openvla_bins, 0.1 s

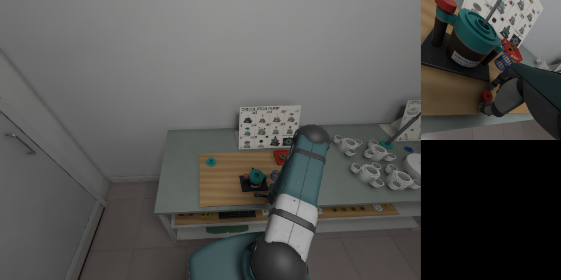R 332 322 1005, 0 69 73, 46 -65 61, 22, tips 15 21 124, 15 73 125, 7 44 74. Camera 1739, 0 -68 -73

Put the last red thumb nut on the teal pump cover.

128 128 128 128 128 128 44 128 128 128 128 127 128 128 128 128
